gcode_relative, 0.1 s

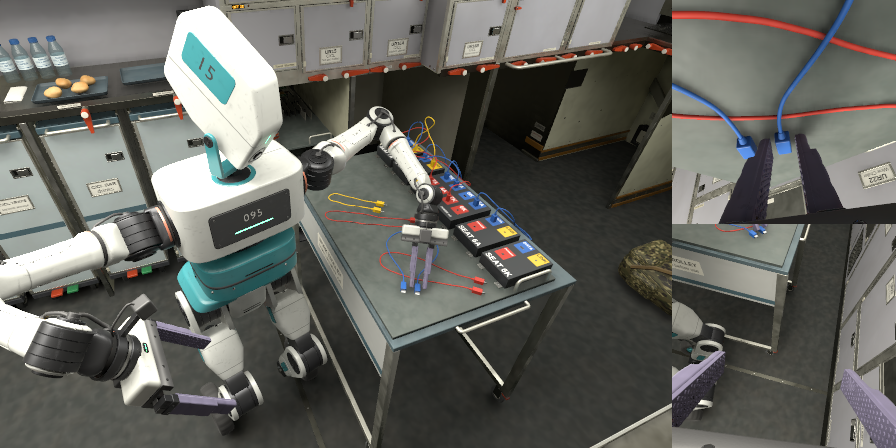R 429 -228 1068, 6 62 -78, 99 -10 0, 128. L 356 387 833, 44 -46 -77, 72 70 0, 26. Base. Camera 858 -284 1728, -62 45 -64, 59 81 1

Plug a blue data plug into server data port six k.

T2 G91 G1 X0.3 Y0.0 Z-0.2 A0.0 B0.0 C0.0 S0.0
